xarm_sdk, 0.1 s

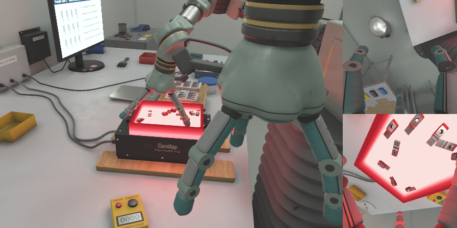R 564 -110 150, 24 -8 -97, -20 97 -13, 142, tips 0 -109 127, 98 57 126, -92 53 133. L 398 390 326, 0 0 -100, 0 -100 0, 142, tips 0 82 147, 71 -41 147, -71 -41 147. Base. Camera 477 626 517, 4 -89 -45, -100 -5 2
right.set_servo_cartesian([564.2, -110.0, 150.0, -172.6, 12.7, -167.0])
right.set_gripper_position(850)
right.move_thumb(0.0, -108.8, 127.1)
right.move_index(98.0, 56.9, 126.1)
right.move_middle(-92.1, 52.9, 133.0)
left.set_servo_cartesian([398.5, 390.4, 326.1, 179.9, 0.1, 0.0])
left.set_gripper_position(850)
left.move_thumb(0.0, 82.0, 146.6)
left.move_index(71.1, -41.1, 146.5)
left.move_middle(-71.1, -41.0, 146.5)
base.move(0.0, 0.0, 0.0)

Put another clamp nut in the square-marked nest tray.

right.set_servo_cartesian([587.0, -117.2, 149.8, -172.4, 13.0, -166.9])
right.move_thumb(0.0, -109.4, 127.4)
right.move_index(95.0, 54.9, 128.2)
right.move_middle(-95.6, 55.2, 128.2)
left.set_servo_cartesian([398.6, 390.2, 326.1, 180.0, 0.1, 0.0])
base.move(0.1, 0.0, 0.0)
